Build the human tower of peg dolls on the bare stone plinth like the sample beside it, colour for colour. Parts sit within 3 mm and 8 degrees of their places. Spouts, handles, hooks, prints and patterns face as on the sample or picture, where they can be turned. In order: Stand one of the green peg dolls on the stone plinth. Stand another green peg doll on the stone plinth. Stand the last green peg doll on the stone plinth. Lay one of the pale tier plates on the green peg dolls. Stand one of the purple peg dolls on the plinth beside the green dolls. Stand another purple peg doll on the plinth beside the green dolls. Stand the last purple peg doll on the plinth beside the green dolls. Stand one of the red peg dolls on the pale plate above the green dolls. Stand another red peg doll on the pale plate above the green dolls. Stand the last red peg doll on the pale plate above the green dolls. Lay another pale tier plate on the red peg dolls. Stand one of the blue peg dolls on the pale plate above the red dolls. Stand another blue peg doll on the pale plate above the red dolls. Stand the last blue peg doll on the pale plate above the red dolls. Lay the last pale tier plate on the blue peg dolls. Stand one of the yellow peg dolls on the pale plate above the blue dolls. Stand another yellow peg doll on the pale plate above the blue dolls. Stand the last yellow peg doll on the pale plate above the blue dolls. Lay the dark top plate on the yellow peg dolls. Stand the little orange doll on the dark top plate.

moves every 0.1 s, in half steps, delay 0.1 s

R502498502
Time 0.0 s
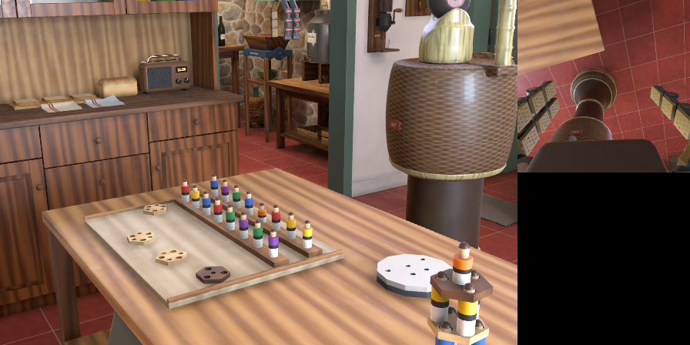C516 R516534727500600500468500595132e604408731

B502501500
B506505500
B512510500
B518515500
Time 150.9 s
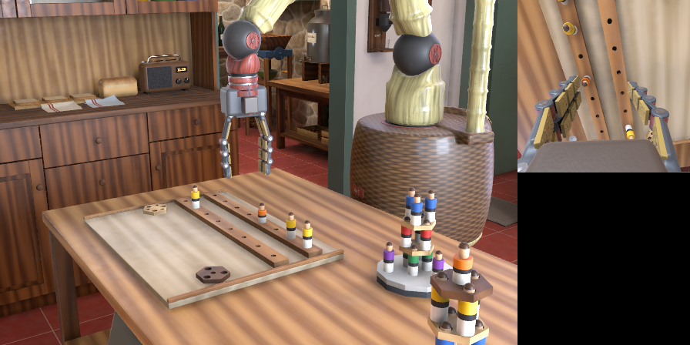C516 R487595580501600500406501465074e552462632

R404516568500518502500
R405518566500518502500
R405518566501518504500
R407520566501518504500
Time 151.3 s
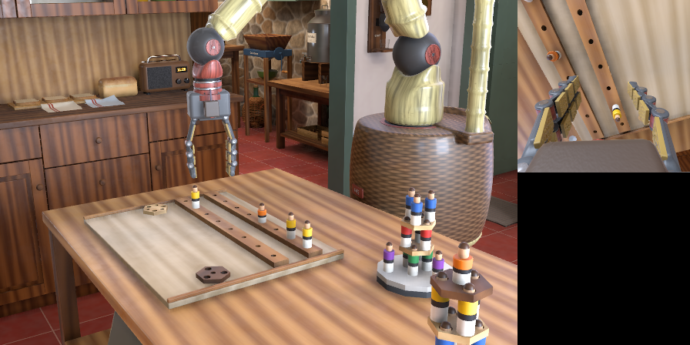C516 R467599593501600500403501477074e540468637

R407522567500516502500
R407526567500514502500
R409532563500514502500
R414538558500512502500
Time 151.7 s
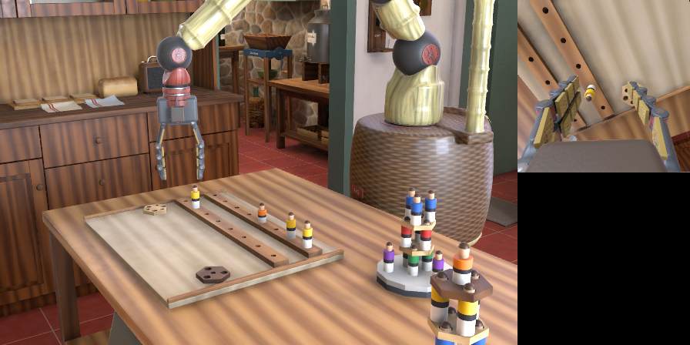C516 R447604607501600500401501489074e528477642

R430546549500510502500
R451548538
R472538522
R490526510
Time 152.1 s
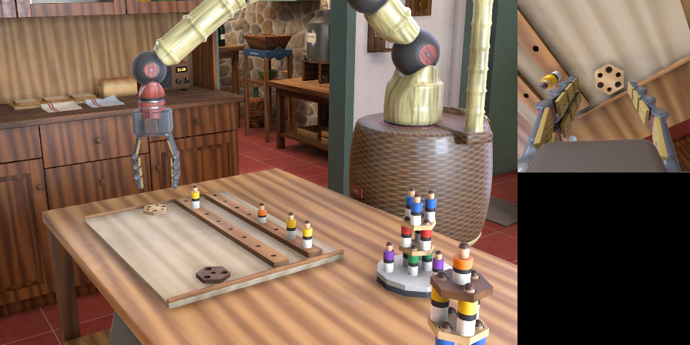C516 R432614617501600500400501496074e517489645

R498512502
hold
hold
hold
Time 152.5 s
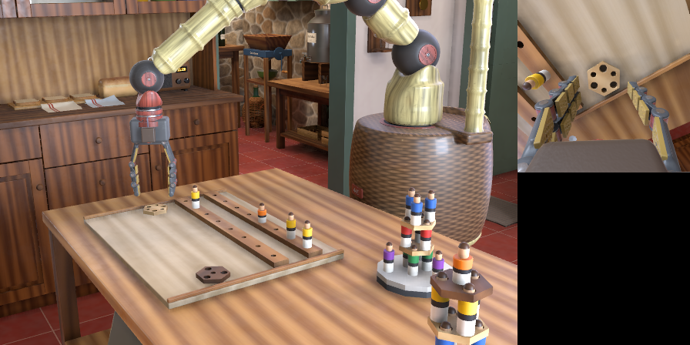C516 R430618618500600500400500496074e515492646

R502506500
R502518500
R502534500
R500540502500502500460
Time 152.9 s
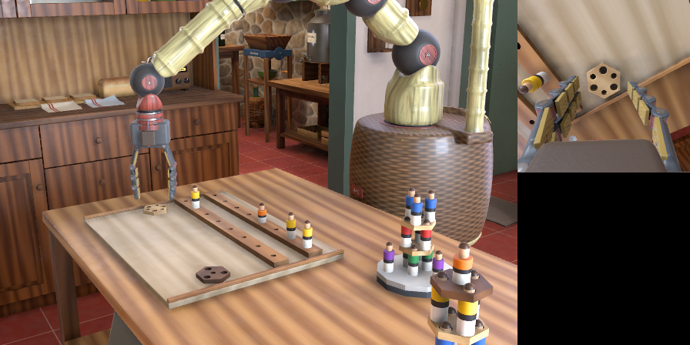C516 R430621617500600500400500496074e515493645

R502536502500502500460
R502522502500500502460
hold
hold
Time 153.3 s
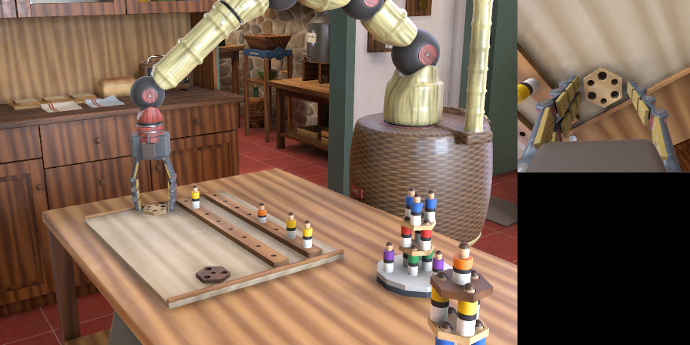C516 R430628617500600501400500496070e513498644

R500496502500500500460
R500498502500500500460
R500498502500500500490
R500498502500500500490
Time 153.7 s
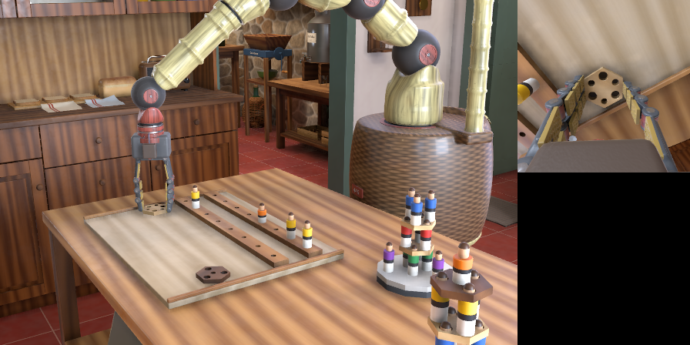C516 R430628617500600501400500496057e513498644

R500498502500500500490
hold
hold
R503486504
R502472502
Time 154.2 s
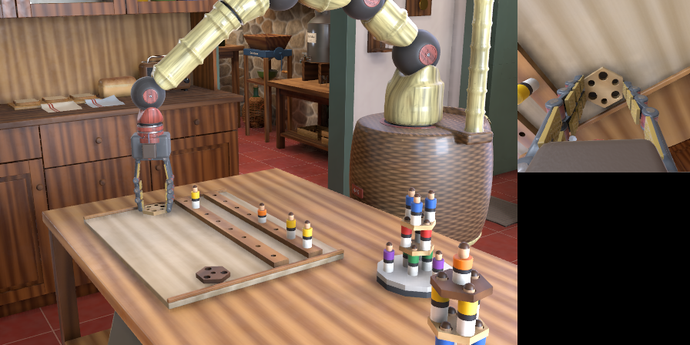C516 R430627617500600501400500496057e513498644

R508450498
R516434491
R533428479500502500500
R551432469
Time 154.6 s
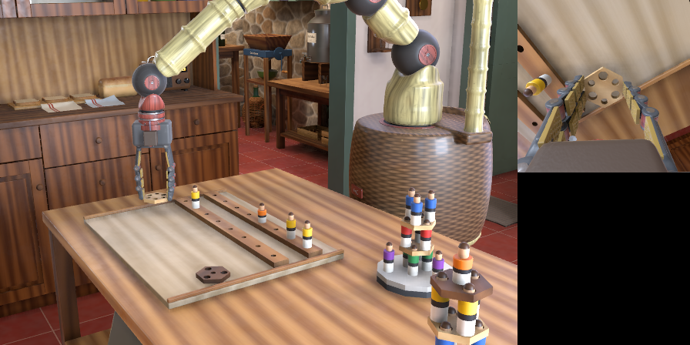C516 R432618616499600501400499496057e516492644

R567440458500504498500
R578446450500506498500
R586456442500508498500
R592460439500510498500
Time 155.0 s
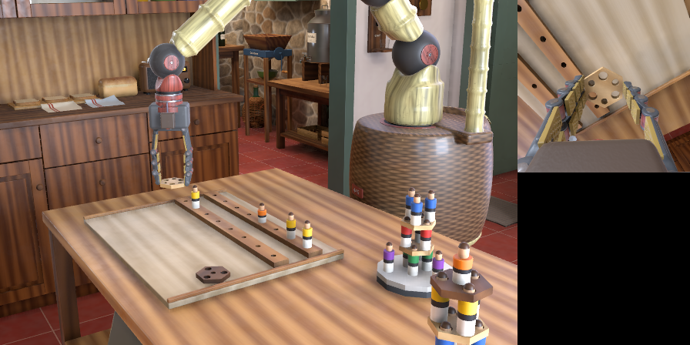C516 R446606607499600501400499500057e526480641

R594466438500510498500
R596470440500510498500
R596474438500510498500
R596474438498512498500
